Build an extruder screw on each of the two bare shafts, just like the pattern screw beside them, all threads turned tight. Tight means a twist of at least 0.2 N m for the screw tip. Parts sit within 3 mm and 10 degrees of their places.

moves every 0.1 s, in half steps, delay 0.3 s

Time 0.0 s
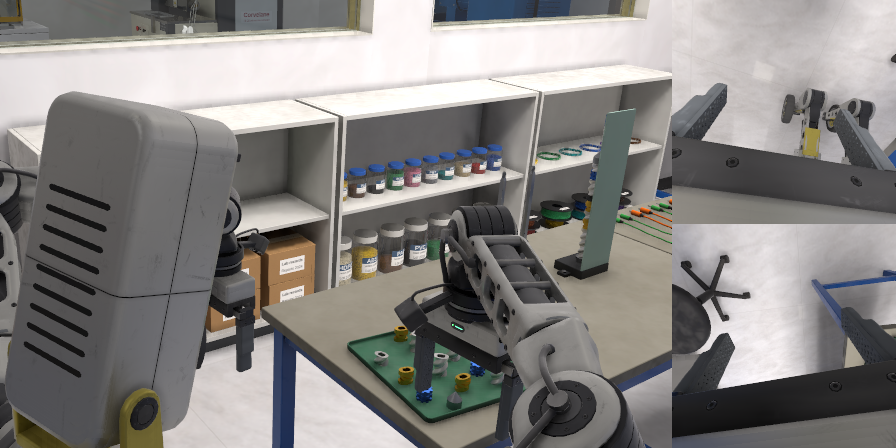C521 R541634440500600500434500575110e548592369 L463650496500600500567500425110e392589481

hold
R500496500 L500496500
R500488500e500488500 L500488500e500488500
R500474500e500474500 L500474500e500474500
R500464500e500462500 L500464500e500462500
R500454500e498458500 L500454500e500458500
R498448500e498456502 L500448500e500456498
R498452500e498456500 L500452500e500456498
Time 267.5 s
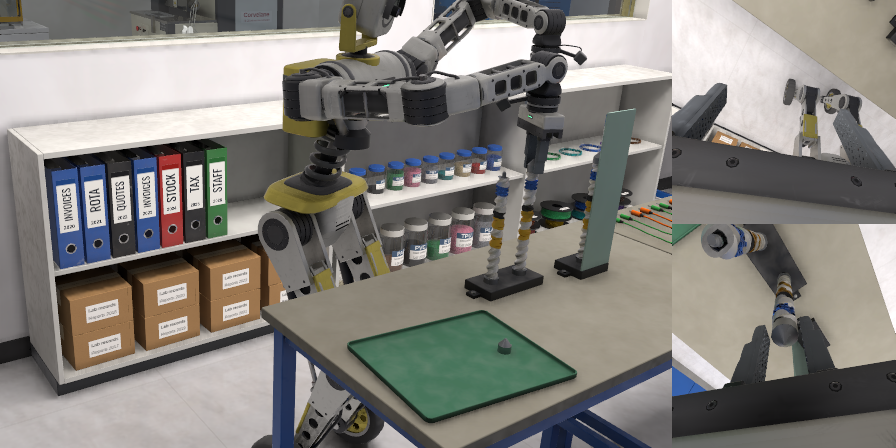C521 R610623650500600500474500597025e545582621 L629609730500600500444500417110e596549795

hold
R500500498500546500500
R500500498500592500500
R500500498500610500500
R500500498500612500500
R500500498500612500500
R500500498500612500500
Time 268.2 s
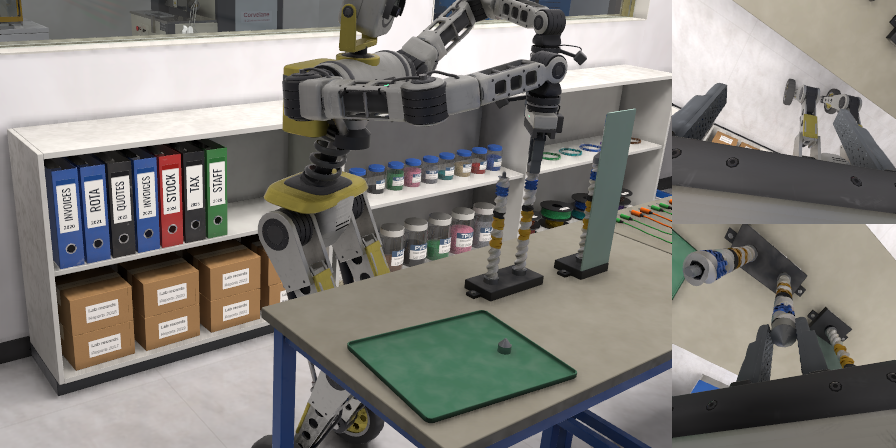C521 R610623650500600500517500599024e545582621 L629609730500600500444500417110e596549795

R500500498500612500500
R500500498500612500500
R502500500500612500500
R502500500500612500500
R502500500500612500500
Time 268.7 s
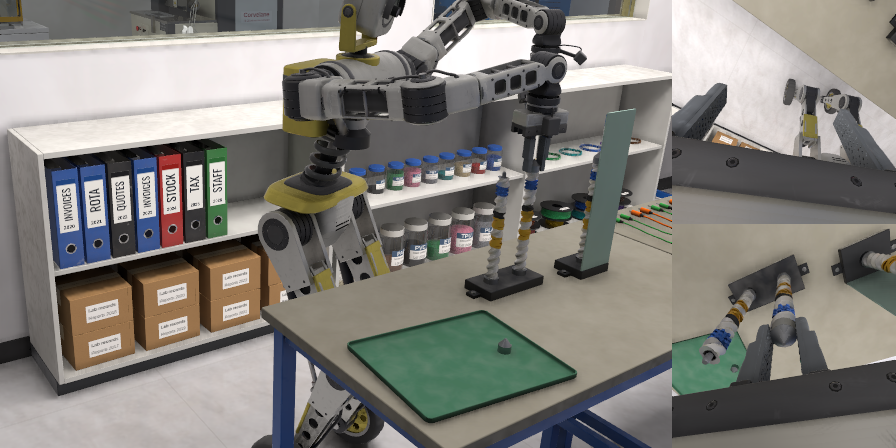C521 R609623650500600500597500525024e545581621 L629609730500600500444500417110e596549795

R502500498500612500500
R502500498500612500500
R502500498500612500500
R502500498500612500500
R502500498500612500500
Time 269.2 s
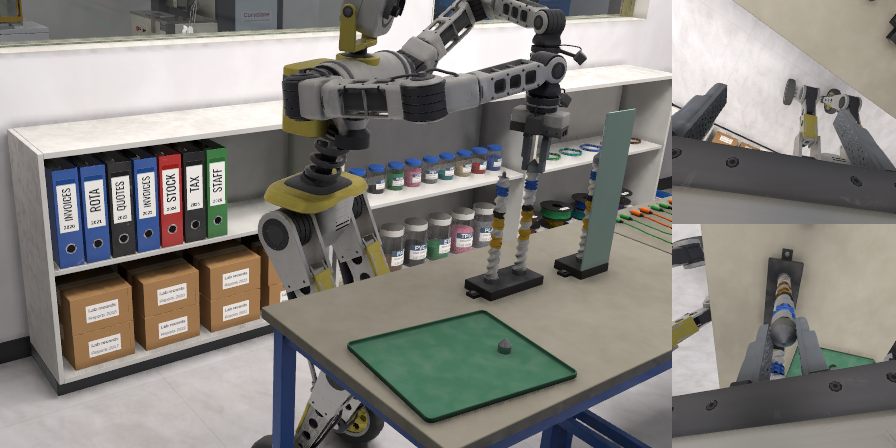C521 R609623650500600500571500429024e545580621 L629609730500600500444500417110e596549795

R502500498500612500500
R502500498500612500500
R502500498500612500500
R502500498500612500500
R502500498500612500500
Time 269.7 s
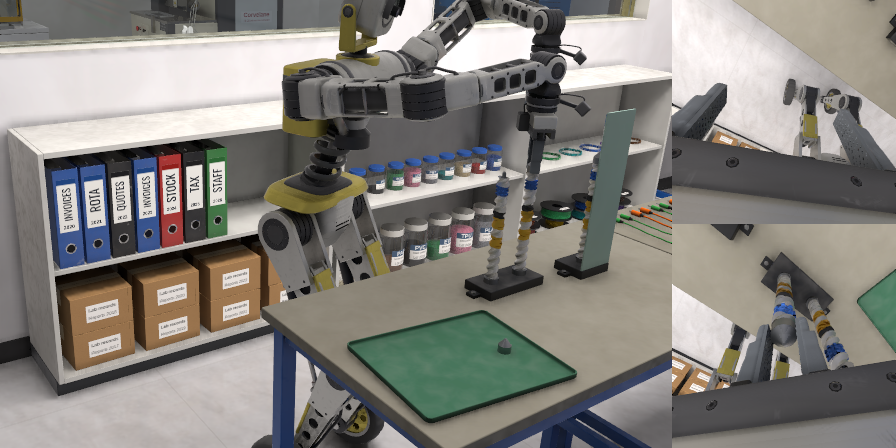C521 R609623650500600500475500403024e545580621 L629609730500600500444500417110e596549795

R502500498500612500500
R502500498500612500500
R502500498500612500500
R502500498500612500500
R502500498500612500500
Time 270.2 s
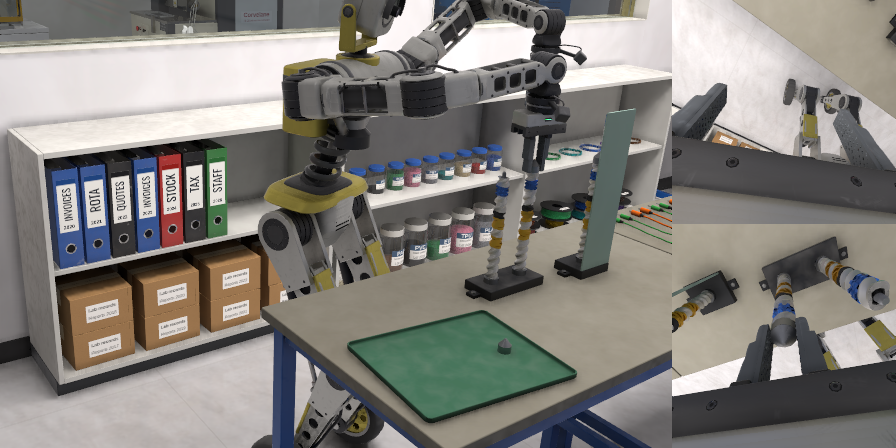C521 R609623651500600500404500473024e544578621 L629609730500600500444500417110e596549795

R502500498500612500500
R502500498500604500500
R500500498500566500500
hold
R500500498500504500500
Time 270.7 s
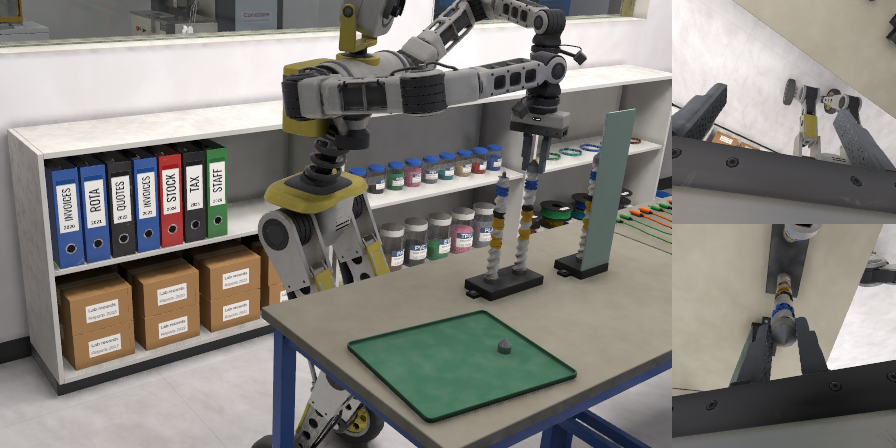C521 R610623650500600500426500568024e544577621 L629609730500600500444500417110e596549795

hold
R500500498500500500510
hold
hold
hold
R500500502500492500500
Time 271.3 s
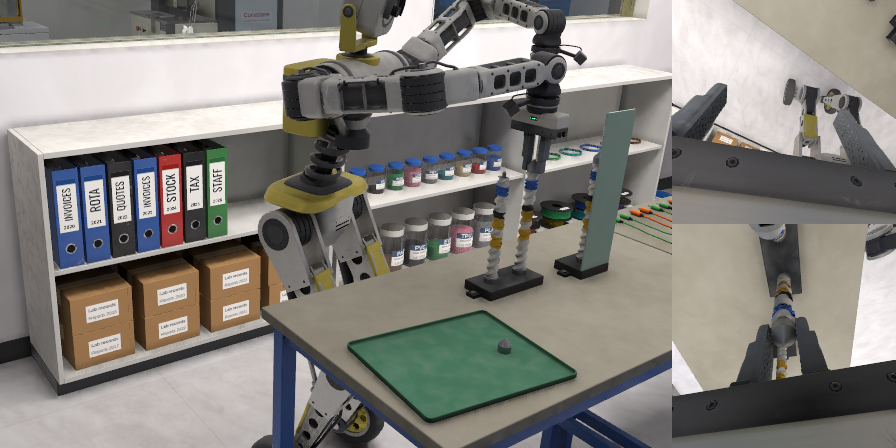C521 R610623650500600500434500575035e544577621 L629609730500600500444500417110e596549794

R500500500500454500500
R500500500500412500500
R500500500500394500500
R500500500500390500500
R500500500500388500500
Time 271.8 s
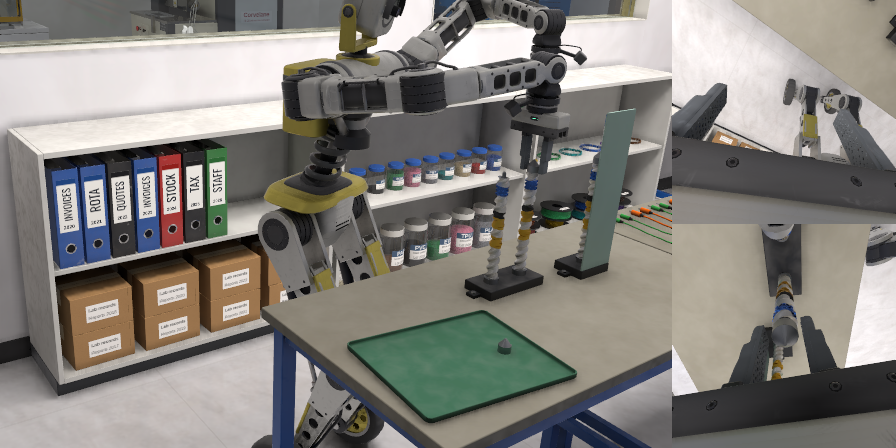C521 R610623650500600500424500565034e544577621 L629609730500600500444500417110e596549794

R500500500498388500500
R500500500498390500500
R500500502500390500500
R502500500500390500500
R500500500500390500500
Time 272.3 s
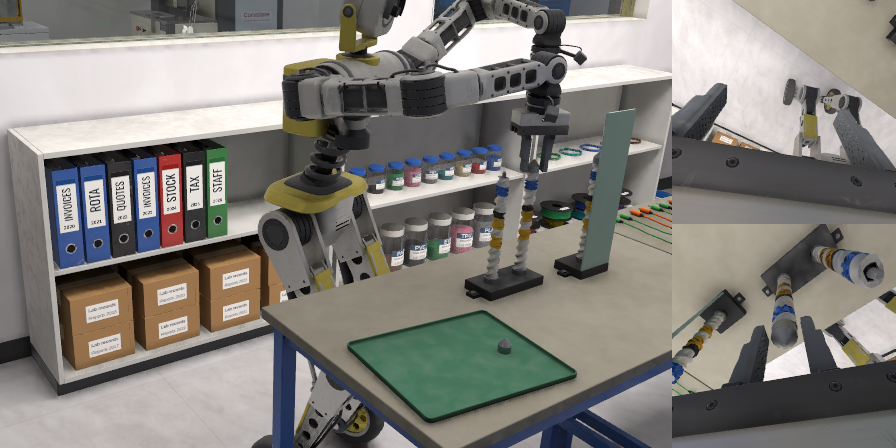C521 R610623650500600500408500460034e544579621 L629609730500600500444500417110e596549795

R500500500500390500500
R500500500500390500500
R500500500500388500500
R500500500500388500500
R500500500500390500500
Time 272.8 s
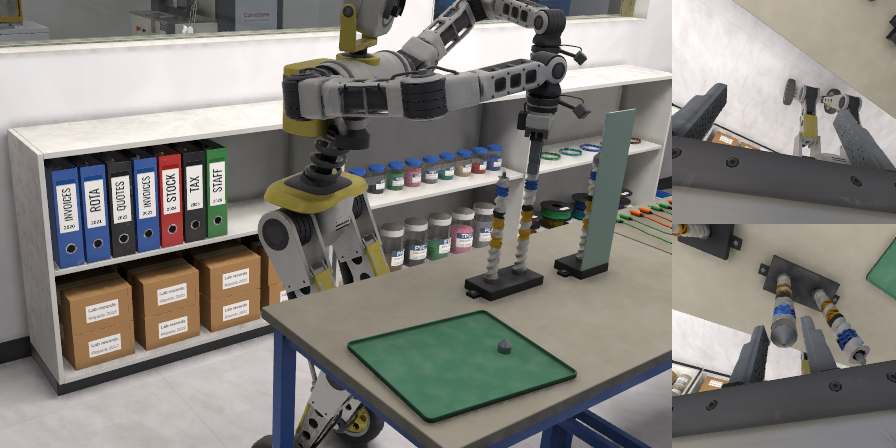C521 R610623650500600500486500401034e545580621 L629609730500600500444500417110e596549795

R500500500500390500500
R500500500500390500500
R500500500500396500500
R500502500500434500500
hold
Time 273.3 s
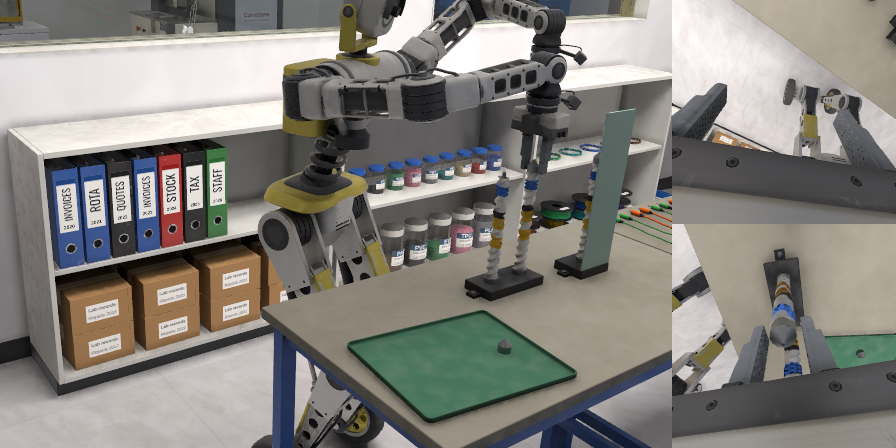C521 R610623650500600500578500438034e545581621 L629609730500600500444500417110e596549795

R500500500
R500500500500500500466
hold
hold
hold
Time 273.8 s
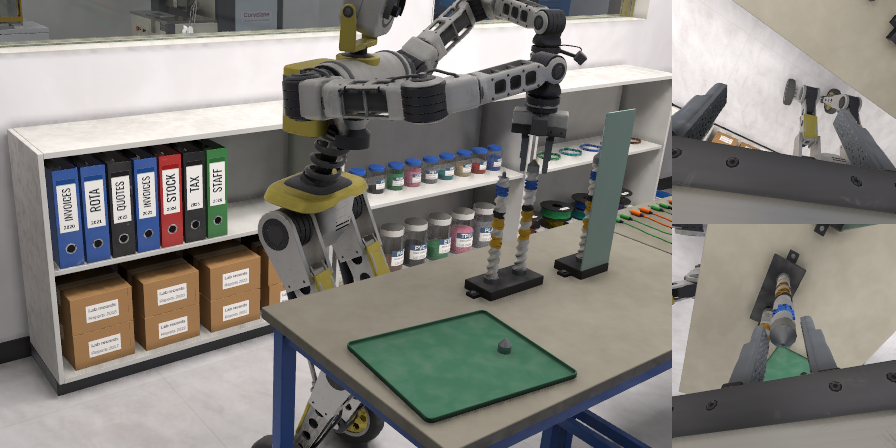C521 R610623650500600500596500473034e545581621 L629609730500600500444500417110e596549795

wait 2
R502500500500546500500
R502500500500590500500
R502500500500608500500
R502500500500610500500
R502500498500610500500
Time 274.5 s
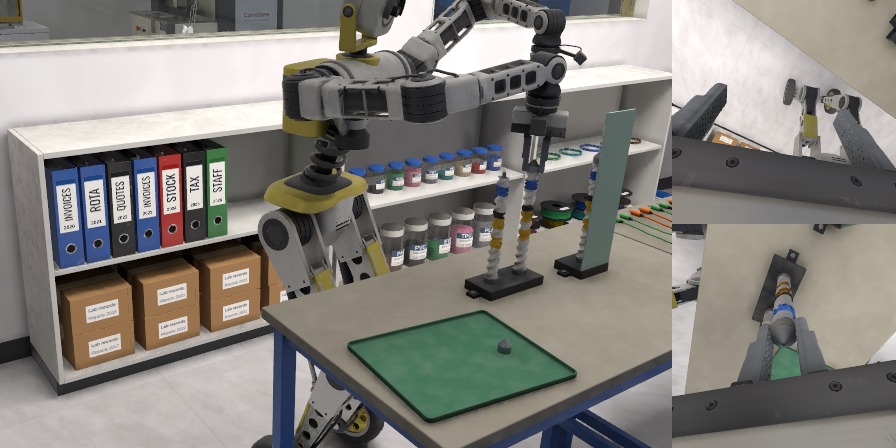C521 R609623650500600500592500461023e545581621 L629609730500600500444500417110e596549795

R502500498500610500500
R502500498500610500500
R502500498500610500500
R502500498500610500500
R502500498500612500500
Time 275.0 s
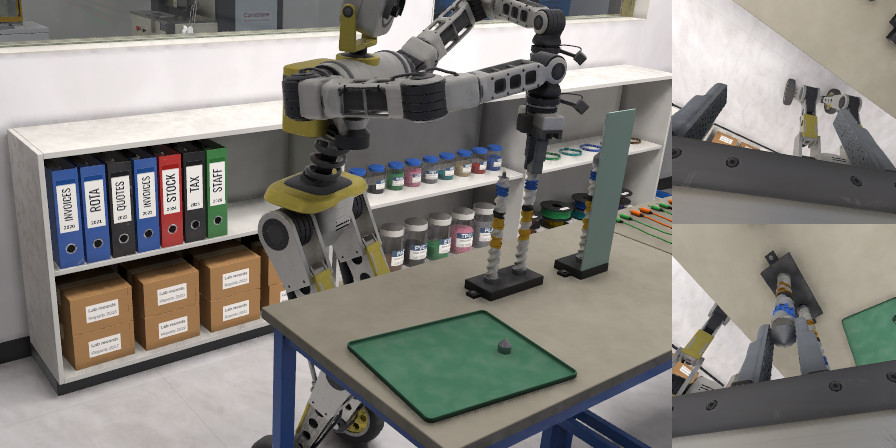C521 R609623650500600500507500400023e545580621 L629609730500600500444500417110e596549795

R502500498500612500500
R502500498498604500500
R502500498498566500500
R502500498500526500500
hold
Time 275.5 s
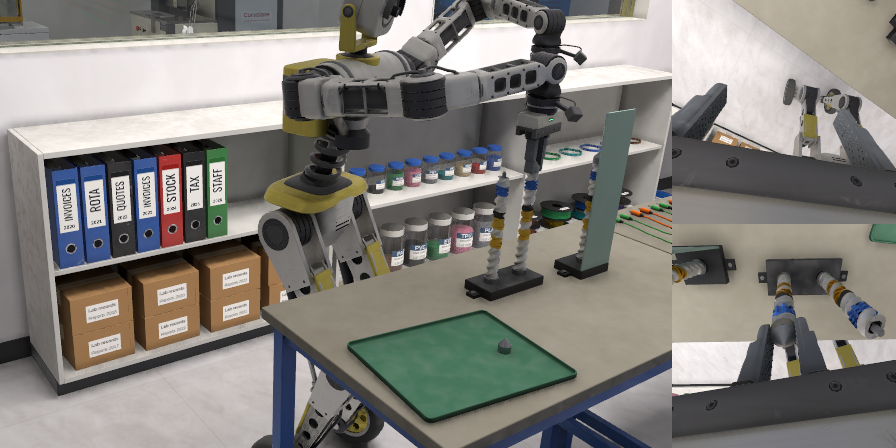C521 R609623650500600500420500440023e545579621 L629609730500600500444500417110e596549795

hold
R502500498500534500500
R502500498500560500500
R502500498500546500500
hold
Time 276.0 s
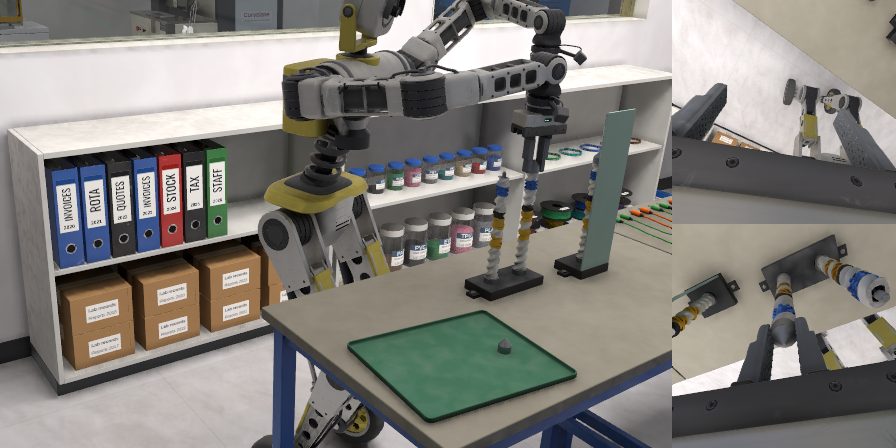C521 R609623650500600500409500459023e545579621 L629609730500600500444500417110e596549795

hold
hold
R502500498500534500500
R502500498498560500500
R502500498498546500500
